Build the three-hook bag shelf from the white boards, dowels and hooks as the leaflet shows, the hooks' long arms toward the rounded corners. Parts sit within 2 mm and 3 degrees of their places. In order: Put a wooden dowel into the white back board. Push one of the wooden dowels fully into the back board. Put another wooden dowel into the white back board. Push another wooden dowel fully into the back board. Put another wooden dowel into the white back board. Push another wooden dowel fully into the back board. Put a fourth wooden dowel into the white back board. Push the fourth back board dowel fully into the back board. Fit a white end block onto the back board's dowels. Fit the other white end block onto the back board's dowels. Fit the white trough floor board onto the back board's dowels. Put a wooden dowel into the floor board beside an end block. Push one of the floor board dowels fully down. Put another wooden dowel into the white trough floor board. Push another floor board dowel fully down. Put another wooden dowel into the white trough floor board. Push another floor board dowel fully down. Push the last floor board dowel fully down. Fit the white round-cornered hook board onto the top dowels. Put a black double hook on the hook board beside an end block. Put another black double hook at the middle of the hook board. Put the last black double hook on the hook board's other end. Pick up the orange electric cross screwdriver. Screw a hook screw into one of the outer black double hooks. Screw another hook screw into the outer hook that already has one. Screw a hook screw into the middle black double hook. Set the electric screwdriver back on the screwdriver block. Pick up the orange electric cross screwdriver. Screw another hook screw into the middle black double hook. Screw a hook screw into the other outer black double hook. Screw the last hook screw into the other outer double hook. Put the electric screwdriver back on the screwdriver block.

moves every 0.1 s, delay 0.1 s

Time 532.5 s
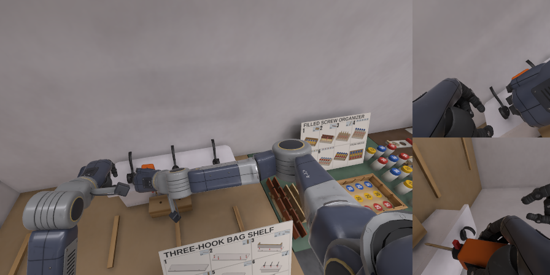C546 R452646330487573567402501480036t516521624i521571625m504571625r488569621l472566609e560594314 L430625317495597525520526405013t515473624i515433626m506457574r490459566l478461560e433636223

Rt500539485i500478493m501488496r500495499
hold
L501499498
hold
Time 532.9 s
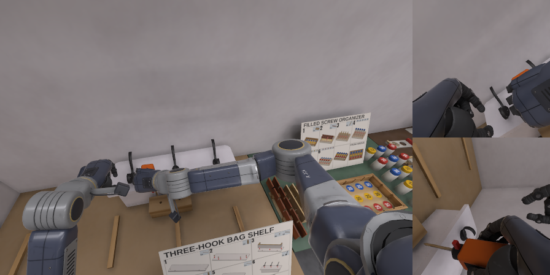C546 R452646330487573567402501480036t516520624i522571625m504571625r487569622l472566609e560594314 L430625317495597525520526405013t515473624i515433626m506457574r490459566l478461560e433636223

hold
hold
B499505503
B497514509
B494524515
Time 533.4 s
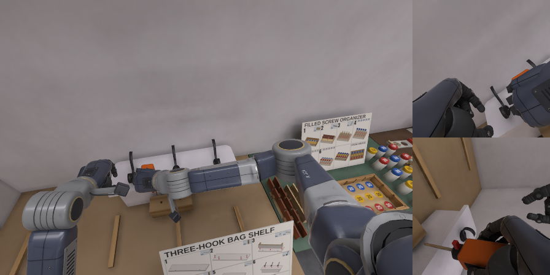C546 R451646330486573566402500480036t516520624i522571625m504571625r487569622l472566609e559594314 L430625317494597525520526405013t515473624i515433626m506457574r490459566l478461560e432636223

B491533521
B489541527
Rt499539485 B488548531
B486553534
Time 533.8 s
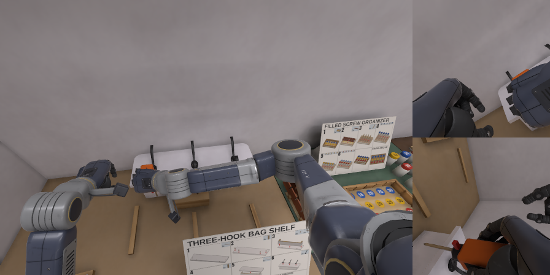C546 R451646330487573567402500480036t516520624i522571625m504571625r487569622l472566609e562594314 L430625316494597525520526406013t515473624i515433626m506457574r490459566l478461560e435636224

B484557537
B484559538
R501498498 B484560538
B484559538
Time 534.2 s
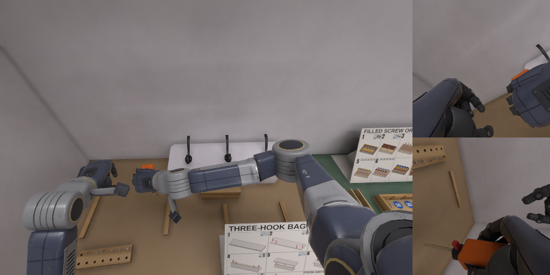C546 R452646330487573567402501480036t515520624i522571625m504571625r487570622l472567609e564594314 L430625317494597525520526405013t515473624i515433626m506457574r490459566l478461560e436636225

B485556537
B486552534
B488546530
B490539525
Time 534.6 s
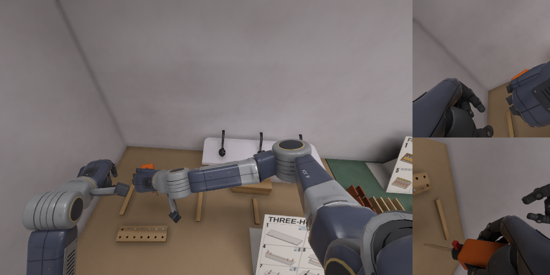C546 R452647330487573567402501480036t515520624i522571625m504571625r487570622l472567609e565594315 L431625317495597525520526406013t515473624i515433626m506457574r490459566l478461560e437636225

B492531520
B494522514
B497512508
hold
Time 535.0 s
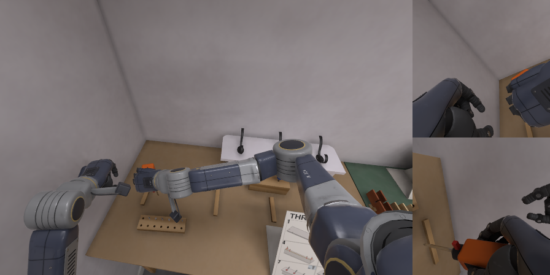C546 R453646331487573567402501480036t515520624i522571625m504571625r487570622l472567609e563594315 L432625317495597525520526406013t515473624i515433626m506457574r490459566l478461560e435636224

hold
hold
hold
hold
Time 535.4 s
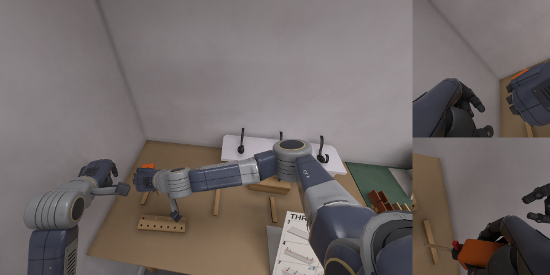C546 R452647330487573567402500480036t515520624i522571625m504571625r487570622l472567609e559594314 L430625317494597525520525405013t515473624i515433626m506457574r490459566l478461560e432636223

hold
hold
hold
hold
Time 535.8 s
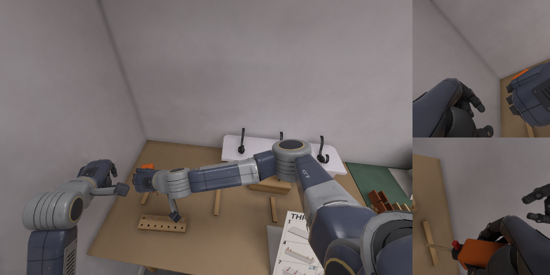C546 R452646330487573567402501480036t515520624i522571625m504571625r487570622l472567609e560594314 L431625317495597525520526406013t515473624i515433626m506457574r490459566l478461560e433636223

R498507494500501500500
R492516488500502500500
R485524483500502500500
R482529480500503500500
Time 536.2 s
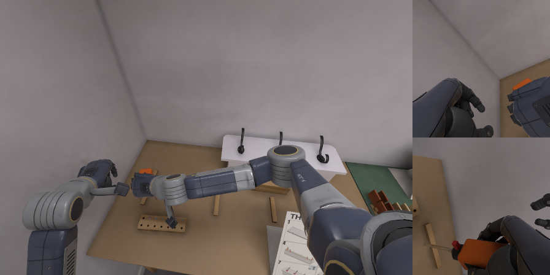C546 R449652327488574567402501482036t515520624i522571625m504571625r487570622l472567609e557598312 L430625317494597525520526405013t515473624i515433626m506457574r490459566l478461560e433636223

R482531479499503500500
R485529481499503501500
R489522485500502501500t500539486m501489497r501494498l501499500e484515487
R493514489500502501500e488508492
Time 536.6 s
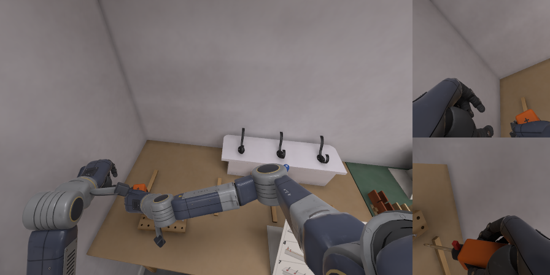C546 R442665319491575566401500486036t515520624i522571625m504571625r487570622l472567609e548609305 L431625317495597525520526406013t515473624i515433626m506457574r490459566l478461560e433636223

R497506494
R500501497500500500500
hold
hold
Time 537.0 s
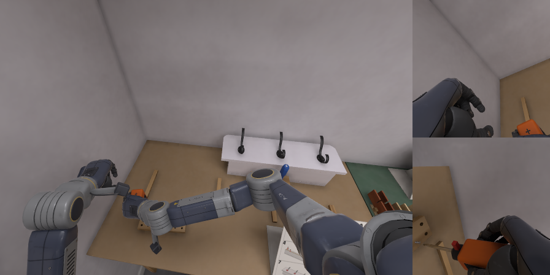C546 R440668318492574566401500488036t515520624i522571625m505571625r488569621l473567609e545611303 L430625317495597525520526406013t515473624i515433626m506457574r490459566l478461560e433636223

hold
B508504500
B520510501
B532515502
L495503505 B538518502
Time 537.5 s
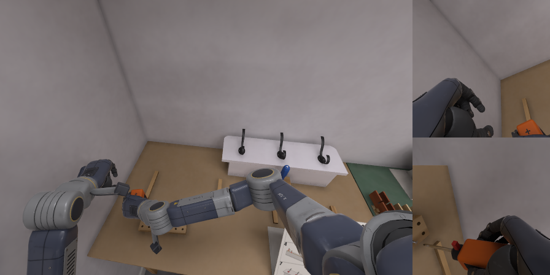C545 R439667319491574567401500487036t515520624i522571625m505571625r488569621l473567609e543611306 L430624318494596526520526406013t515473624i515433626m506457574r490459566l478461560e431636226

B537517501
B530514501
B517508501
Rt501539485i498478493r501495499
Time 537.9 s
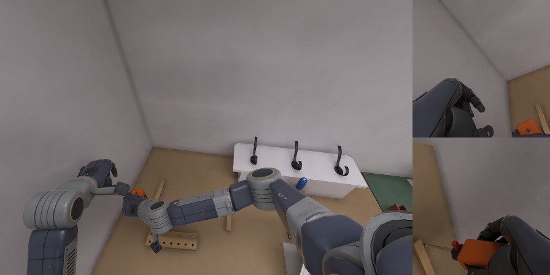C546 R441669317492575566401501488036t515520624i522571625m505571625r488569621l473567609e547610300 L431626316495597524520525405013t515473624i515433626m506457574r490459566l478461560e435635220

hold
hold
hold
hold
